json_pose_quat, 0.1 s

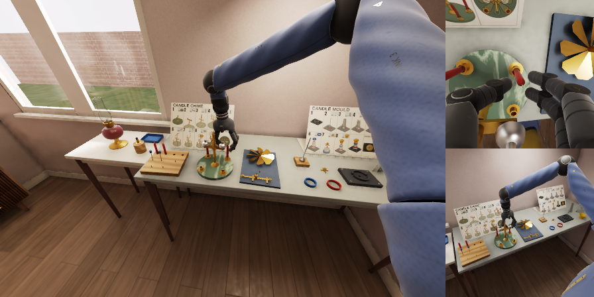R 817 -122 916, 2 -14 -99, -33 -94 13, 23, tips 0 -24 176, 15 23 178, -15 20 178. Base. Head -7 34. Camera 145 -15 1375, 82 -10 -57, -12 -99 0
{"arm": {"position": [0.817, -0.122, 0.916], "rotation": [0.069, 0.984, -0.166, 0.019], "gripper": 0.023, "thumb": [0.000, -0.024, 0.176], "index": [0.015, 0.023, 0.178], "middle": [-0.015, 0.020, 0.178]}, "base": [0.000, 0.000, 0.000], "head": [-0.125, 0.600]}

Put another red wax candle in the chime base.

{"arm": {"position": [0.817, -0.123, 0.922], "gripper": 0.024, "middle": [-0.015, 0.022, 0.178]}}
